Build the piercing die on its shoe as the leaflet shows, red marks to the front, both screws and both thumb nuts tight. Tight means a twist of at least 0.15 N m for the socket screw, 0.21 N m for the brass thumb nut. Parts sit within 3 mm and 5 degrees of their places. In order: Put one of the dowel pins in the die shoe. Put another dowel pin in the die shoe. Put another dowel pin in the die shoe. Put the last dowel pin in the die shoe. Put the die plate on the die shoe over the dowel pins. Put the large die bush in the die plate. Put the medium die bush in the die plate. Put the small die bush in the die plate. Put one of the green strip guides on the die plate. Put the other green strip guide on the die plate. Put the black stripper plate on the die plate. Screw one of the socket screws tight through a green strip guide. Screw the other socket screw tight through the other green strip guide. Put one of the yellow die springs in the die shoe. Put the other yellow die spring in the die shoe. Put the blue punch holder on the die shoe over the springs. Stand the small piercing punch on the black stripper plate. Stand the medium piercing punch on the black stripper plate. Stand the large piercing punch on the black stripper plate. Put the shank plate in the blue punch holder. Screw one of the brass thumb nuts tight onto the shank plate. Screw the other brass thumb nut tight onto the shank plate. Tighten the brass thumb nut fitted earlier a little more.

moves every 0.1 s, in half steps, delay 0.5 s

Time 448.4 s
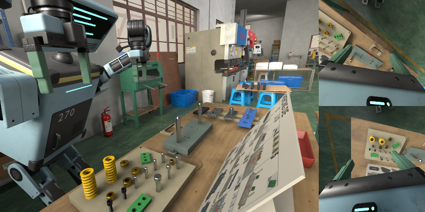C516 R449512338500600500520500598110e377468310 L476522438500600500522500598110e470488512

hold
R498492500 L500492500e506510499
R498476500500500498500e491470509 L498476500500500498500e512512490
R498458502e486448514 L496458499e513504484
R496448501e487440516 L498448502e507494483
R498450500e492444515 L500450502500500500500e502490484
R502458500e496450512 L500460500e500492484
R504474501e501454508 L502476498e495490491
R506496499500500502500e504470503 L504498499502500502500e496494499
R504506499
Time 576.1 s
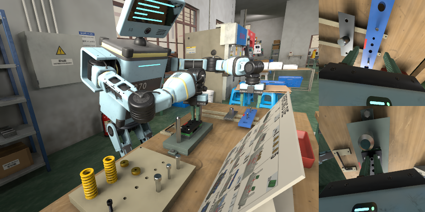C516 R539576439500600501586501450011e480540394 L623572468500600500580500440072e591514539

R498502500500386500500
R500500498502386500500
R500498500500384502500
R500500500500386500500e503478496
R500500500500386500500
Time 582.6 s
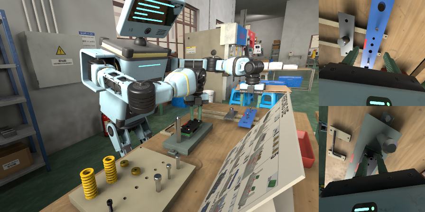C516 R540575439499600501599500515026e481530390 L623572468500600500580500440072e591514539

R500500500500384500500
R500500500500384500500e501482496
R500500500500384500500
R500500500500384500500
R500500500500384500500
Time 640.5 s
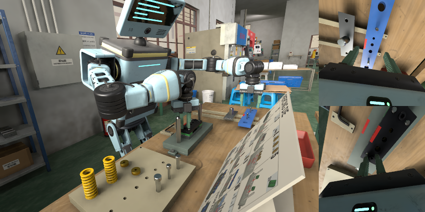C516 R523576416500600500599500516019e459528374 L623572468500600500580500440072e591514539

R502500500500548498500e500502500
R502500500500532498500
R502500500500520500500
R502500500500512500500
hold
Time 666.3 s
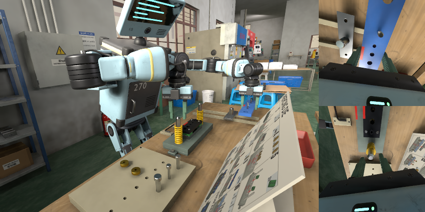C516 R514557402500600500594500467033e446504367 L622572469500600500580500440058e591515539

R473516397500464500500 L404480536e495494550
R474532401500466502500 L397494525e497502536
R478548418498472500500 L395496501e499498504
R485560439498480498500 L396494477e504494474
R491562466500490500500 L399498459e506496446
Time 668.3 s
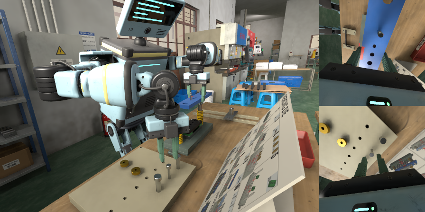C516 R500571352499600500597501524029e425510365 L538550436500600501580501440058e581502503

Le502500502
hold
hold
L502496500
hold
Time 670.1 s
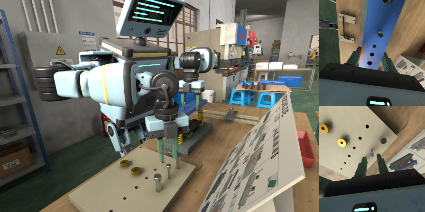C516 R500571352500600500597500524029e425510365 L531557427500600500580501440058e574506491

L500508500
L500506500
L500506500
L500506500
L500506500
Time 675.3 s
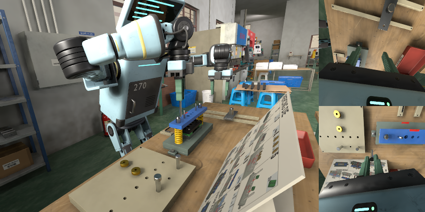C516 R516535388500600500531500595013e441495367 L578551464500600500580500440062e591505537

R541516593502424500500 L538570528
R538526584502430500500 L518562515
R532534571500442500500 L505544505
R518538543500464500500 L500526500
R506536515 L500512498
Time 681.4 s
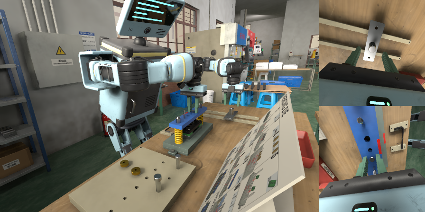C516 R535563433499600501419499559024e476510383 L603573482500600500580500440062e590514558

R460490401e425498463
R460496401
R460502401
R462502399
R462508399
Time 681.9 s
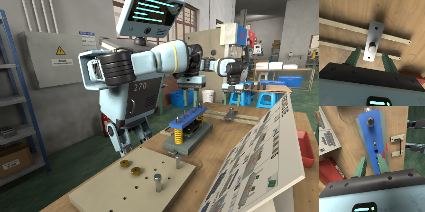C516 R529551416500600501419499559032e467504376 L603573482500600500580500440062e590514558

R462514401
R464524404498500500500e445506490
R465536410e453508493
R472554427
R481568449
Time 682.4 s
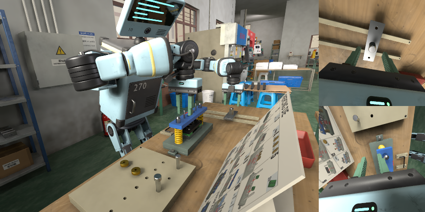C516 R518551388500600501419499559032e447505368 L603573482500600500580500440062e590514558

R490562474
R497544492
R502524498
R502512500
hold
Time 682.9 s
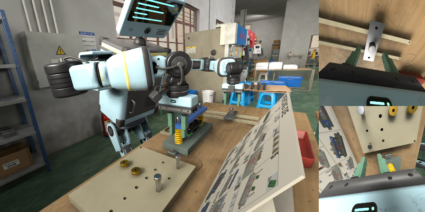C516 R509561365500600500419499559032e433508365 L603573482500600500580500440062e590514558

hold
hold
hold
hold
R500516500
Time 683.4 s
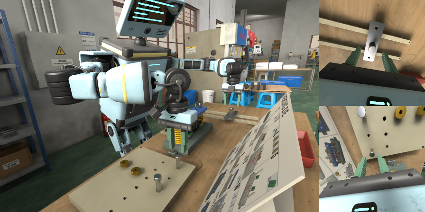C516 R508570363500600500419500559032e432513365 L603573483500600500580500440062e590514558

R500530500
R500534500
R500528500
R500518502
R500508502
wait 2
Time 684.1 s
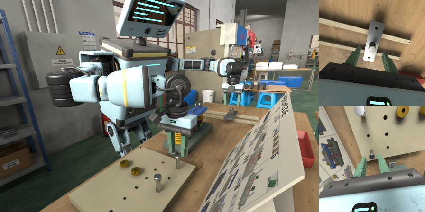C516 R508574363500600500419500559032e432515365 L603573482500600500580500440062e590514558

R500500500500500500468
hold
hold
hold
hold
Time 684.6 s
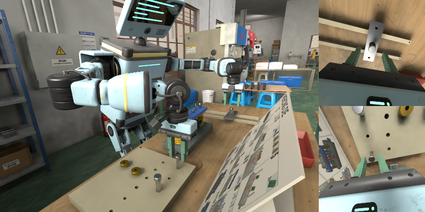C516 R508578363500600500419500559032e432516365 L603573482500600500580500440062e590514558

hold
R500482500
R500460500e500478498
R500440500e498468498
R500428502
R502414510
R505406519
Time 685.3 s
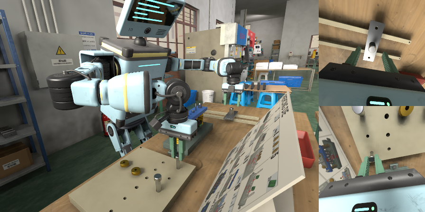C516 R508578363500600500419500559016e432516365 L603573482500600500580500440062e590514558

R511408532
R515416547
R521428562e533462507
R526440573e539462510
R530458581
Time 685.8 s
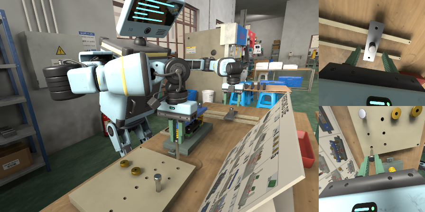C516 R509561364500600500419500559016e432509365 L603573482500600500580500440062e590514558

R532474588
R533486592
R535492594
R535498594e563486524
R535502594
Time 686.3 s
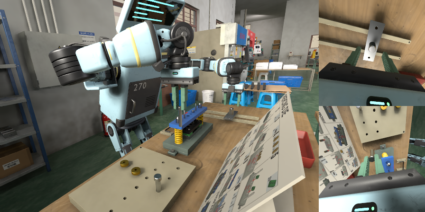C516 R514539378500600500419500559016e439499366 L603573482500600500580500440062e590514558

R533506594
R533512590
R529530579
R523542564
R513542536
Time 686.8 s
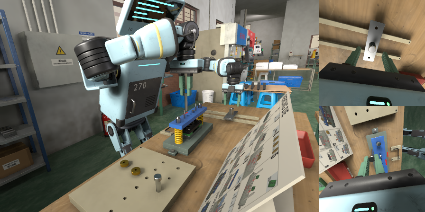C516 R523535404500600500419500559016e455495371 L603573482500600501580500440062e590514558

R506536511e508512503
R500522500
R498510498
R500504500
hold
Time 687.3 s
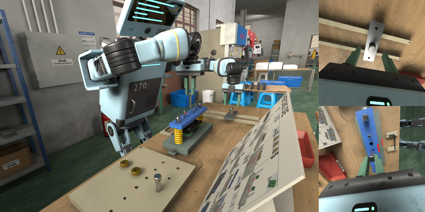C516 R531541427500600500419499559016e471497380 L603573483500600500580500440062e590514558

hold
hold
hold
hold
hold
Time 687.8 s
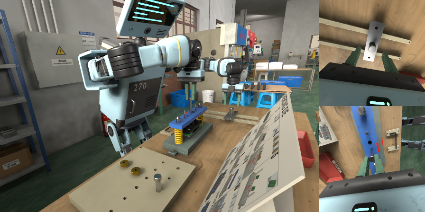C516 R532547428500600501419499559016e472499380 L603573482500600500580500440062e590514558

R500500498
R500502498500500502500
R500506498
R500508500
R500510500
R500510500
R500510500
R500510500
R500510500
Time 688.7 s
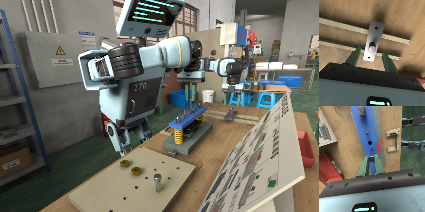C516 R532547428499600501419499559016e472500380 L603573482500600500580500440062e590514558

R500510500
R500510500
R500510500
R500510500
R500510500
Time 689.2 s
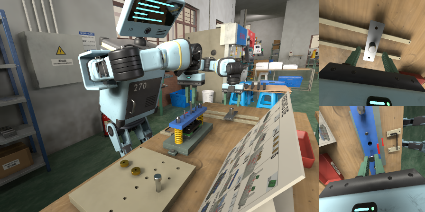C516 R532550428499600500419499559016e472501380 L603573482500600500580500440062e590514558

R500510500
R500510500
R500510500
R500510500
R500510500
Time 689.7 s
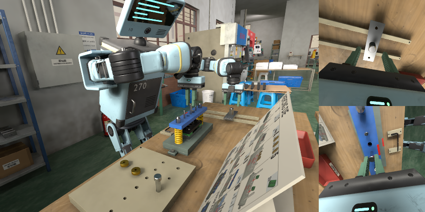C516 R532553428499600501419499559016e472503380 L603573482500600500580500440062e590514558

R500510500502500498500
R500510498
R500510498
R500510500
R500510500
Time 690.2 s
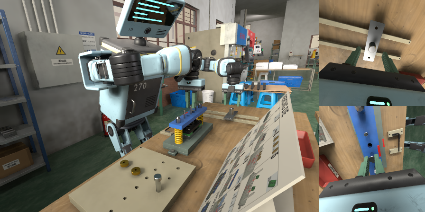C516 R532556428499600501419499559016e472505380 L603573482500600500580500440062e590514558

R500510500
R500510500
R500510500
R500510500
R502510500
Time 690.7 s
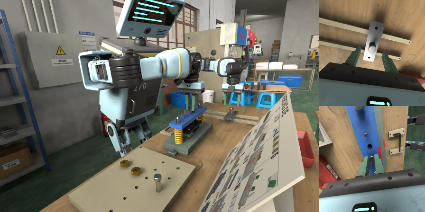C516 R532559428500600501419499559016e472507379 L603573482500600500580500440062e590514558

R502510500
R500508500
hold
hold
R500502500500500500514
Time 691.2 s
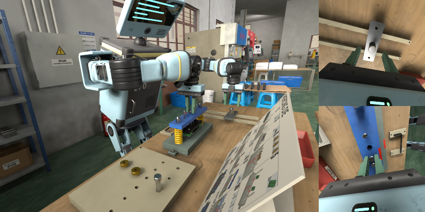C516 R532562428500600501419499559016e472508379 L603573482500600500580500440062e590514558

R500502500500500500510
hold
hold
hold
hold
R498478498
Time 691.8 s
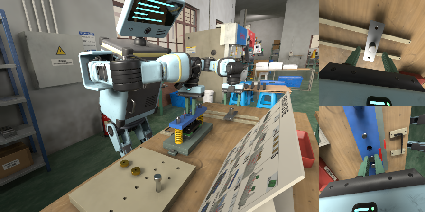C516 R532563428500600501419499559022e472509379 L603573483500600500580500440062e590514558

R495458491500500500508
R487446468e476464486
R472446441
R463460420
R457480411
R456492404
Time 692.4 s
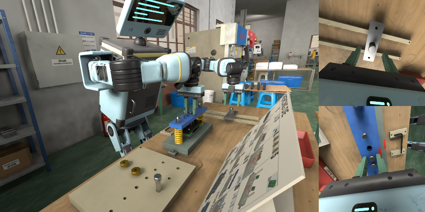C516 R532562428500600501419499559026e472508379 L603573482500600501580500440062e590515558

R457498405
R457500405e428498479
R456500404
R456500404
R455502406
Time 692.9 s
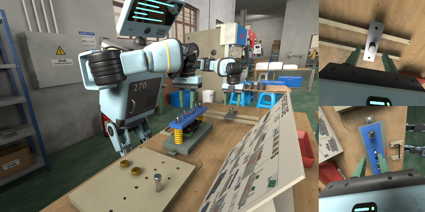C516 R524550411500600502419499559034e458503372 L603573482500600500580500440062e590514558

R457504405
R457508405
R457512407e454500497
R457516407498500500500 Le502494500
R459524409
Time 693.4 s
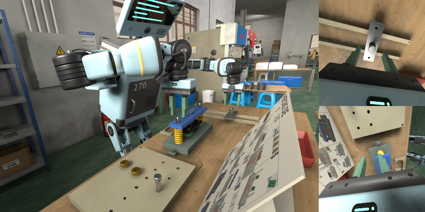C516 R512550384500600502419499559034e437504366 L603573482500600500580500440062e590514558

R462534414
R470552429
R477564448
R488558472
R497542492
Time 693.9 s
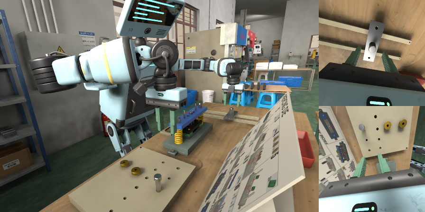C516 R500553358500600501419499559034e423505365 L603573483500600501580501440062e590514558

R502524500
R502512500
R500504500
hold
hold
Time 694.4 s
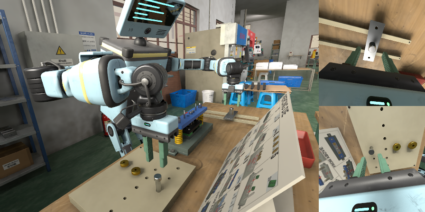C516 R492567341500600501419499559034e419511365 L603573482500600500580500440062e590513558

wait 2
R500516500
R500530500e498504502
R500534500
R500526500
R500518500
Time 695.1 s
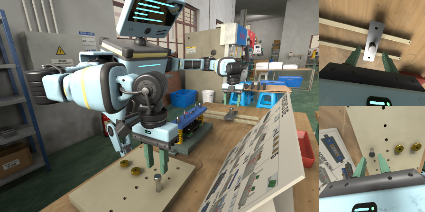C516 R492570341500600500419500559034e419512365 L603573482500600500580500440062e590513558

R500508500
hold
hold
R500500500500500500465
hold
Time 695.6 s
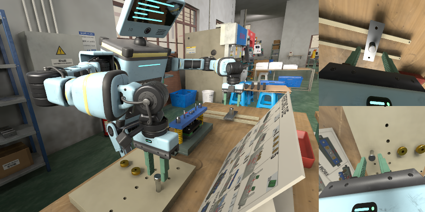C516 R492577341500600500419500559034e419514365 L603573482500600500580500440062e590513558

hold
hold
hold
hold
R500478500
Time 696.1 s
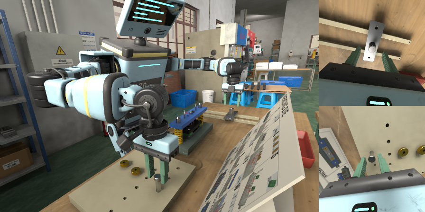C516 R492578341500600500419500559027e419514365 L603573482500600500580500440062e590513558

R500456500
R500434502
R501420506
R506408515
R510404528e508460499
R518408545
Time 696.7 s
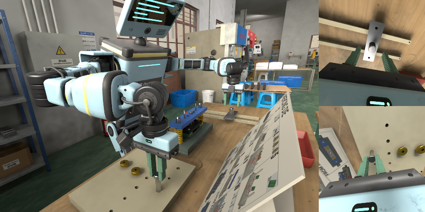C516 R492575341500600500419500559019e419514365 L603573482500600501580500440062e590513558

R525418560
R532434573
R536450582
R539464591
R543474595e544480504
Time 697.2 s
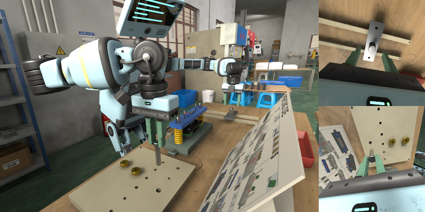C516 R494551345500600500419500559019e419506365 L603573482500600501580500440062e590513558

R543486595e550482505
R542494597e555484508
R542500597
R543496595500500500500
R542502597
